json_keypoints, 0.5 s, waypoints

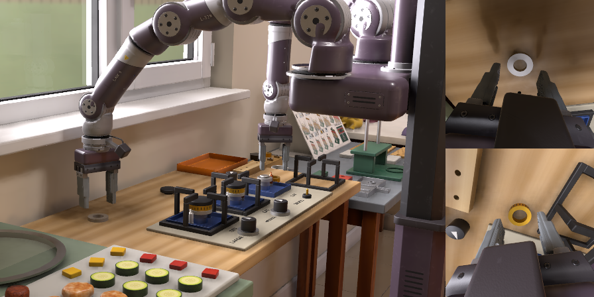R 368 -313 46, -1 0 -100, -84 -54 1, 56. L 560 263 48, -1 0 -100, -37 -93 0, 62. Base. Camera -432 1540 514, 45 -87 -21, -88 -47 3
{"right": {"points": [369.3, -312.5, 165.9, 400.4, -292.2, 45.7, 336.5, -332.8, 46.2]}, "left": {"points": [561.2, 263.0, 167.6, 545.1, 225.3, 47.7, 575.5, 300.9, 47.6]}, "base": [0.0, 0.0, 0.000]}

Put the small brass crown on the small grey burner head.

{"right": {"points": [369.2, -312.0, 134.2, 400.7, -291.5, 14.0, 336.3, -332.4, 14.4]}, "left": {"points": [561.4, 262.8, 167.5, 545.3, 225.2, 47.6, 575.7, 300.8, 47.5]}}
